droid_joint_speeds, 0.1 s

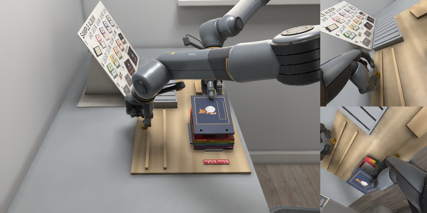R joints 51 60 -68 112 97 -49 134, 497 -20 99, -10 96 -26, 2 -26 -97, 0, tips 17 39 123, 24 53 125, 6 53 124, -14 43 56. L joints 72 28 -84 56 103 -36 -26, 699 29 34, 0 0 -100, -53 85 0, 12, tips 17 -27 108, 26 -66 109, 6 -44 75, -13 -40 67. Torso joints 671. Base. Camera 551 816 582, 10 -84 -53, -99 -11 -1

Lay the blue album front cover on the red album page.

[-0.01, 0.01, 0.00, 0.01, 0.00, 0.01, 0.00, 1.00, 0.000, 0.000, 0.000, 0.000, 0.000, 0.000, 0.000, 0.000, 0.000, 0.000, 0.000, 0.000, 0.00, 0.00, 0.00, 0.01, 0.00, 0.00, 0.00, 0.88, 0.000, 0.000, 0.000, 0.000, 0.000, 0.000, 0.000, 0.000, 0.000, 0.000, 0.000, 0.000, 0.000, 0.000, 0.000, 0.00]
